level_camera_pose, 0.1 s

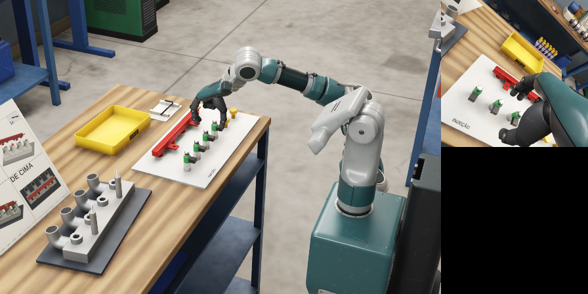R -24 907 1551, 0 100 0, -91 0 41, 59, tips 15 10 125, 24 83 126, 6 84 125, -10 41 66, -21 39 59. Base. Camera 1053, 0 54 84, 100 -1 0
R494727638500600500409500541059t500500500i500500500m500500500r500500500l500500500 B500500500

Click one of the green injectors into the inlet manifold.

R496730653500600500409500541059l499500500
